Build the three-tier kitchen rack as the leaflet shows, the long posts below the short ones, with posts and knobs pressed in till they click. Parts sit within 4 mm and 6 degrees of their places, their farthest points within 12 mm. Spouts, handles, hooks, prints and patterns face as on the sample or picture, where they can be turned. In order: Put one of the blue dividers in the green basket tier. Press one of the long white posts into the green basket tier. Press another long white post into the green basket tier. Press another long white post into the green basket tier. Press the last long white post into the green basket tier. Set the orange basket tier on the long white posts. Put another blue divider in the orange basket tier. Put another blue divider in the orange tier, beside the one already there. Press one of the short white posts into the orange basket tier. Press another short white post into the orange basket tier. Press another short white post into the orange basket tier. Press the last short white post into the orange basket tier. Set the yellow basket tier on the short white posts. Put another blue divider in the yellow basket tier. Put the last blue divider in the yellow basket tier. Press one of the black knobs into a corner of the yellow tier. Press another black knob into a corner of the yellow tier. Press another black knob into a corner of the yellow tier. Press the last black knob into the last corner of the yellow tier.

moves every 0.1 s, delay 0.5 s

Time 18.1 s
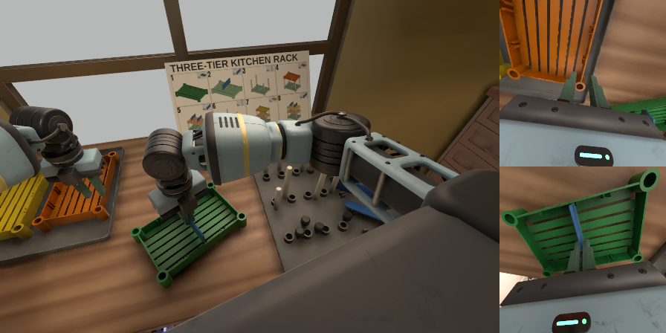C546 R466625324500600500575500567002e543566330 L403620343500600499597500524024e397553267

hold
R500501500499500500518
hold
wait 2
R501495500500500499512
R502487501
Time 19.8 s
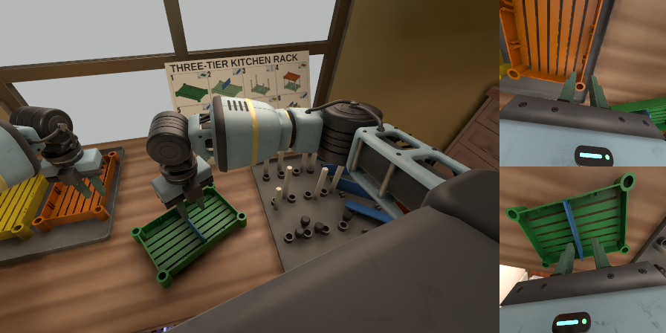C546 R470615326501600500575500566032e547561332 L403620343500600499597500524024e397553267

R546488519e544492495
R547492519e543494492
R546495519
R545496519
R540499517
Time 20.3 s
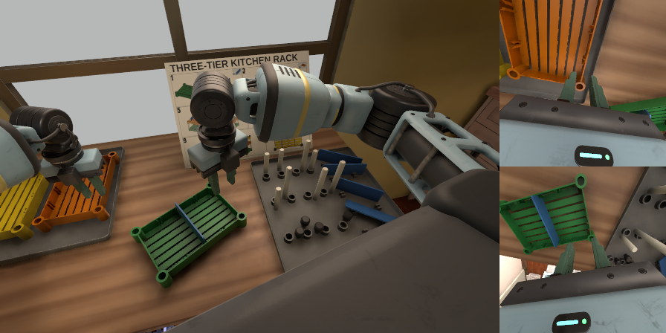C546 R491602335500600500574500567032e568554335 L403620343500600499597500524024e397553267

R531501513
R522502509
R517502508
R512502506
hold
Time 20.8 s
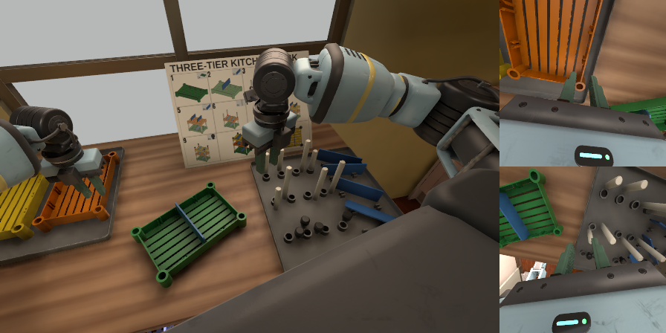C546 R516597346500600500574500567032e591551330 L403620343500600499597500524024e397553267

hold
R500500500
hold
hold
hold
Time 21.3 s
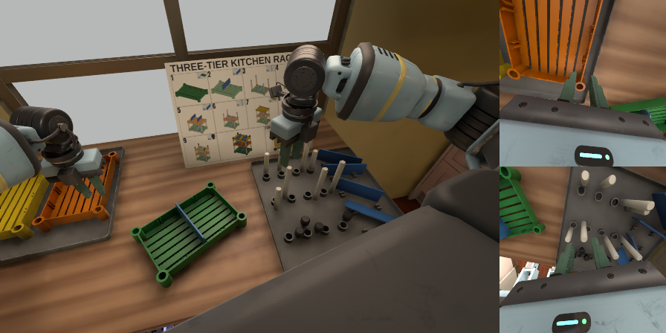C546 R528598351501600499574500567032e600551326 L403620343500600499597500524024e397553267

R500509500501501500500
R500519500
R500525500
R500526500
R500525500e501506499
R500521500
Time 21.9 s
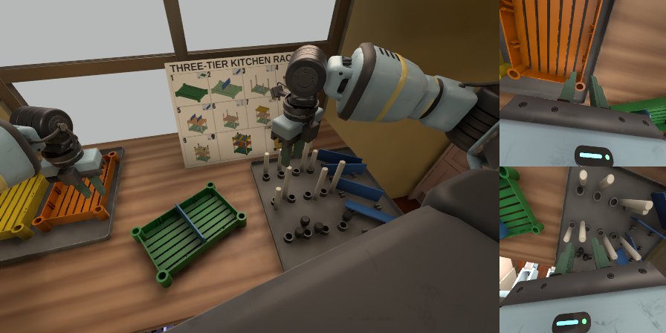C546 R528599351501600500575500567032e601551326 L403620343500600499597500524024e397553267

R500511500
hold
hold
R500500500500500500468
hold
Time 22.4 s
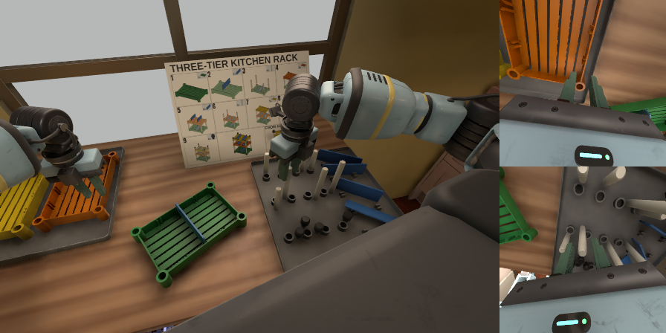C546 R528612351501600500575499566032e601556325 L403620343500600499597500524024e397553267

hold
hold
hold
hold
R500491500
R499479500
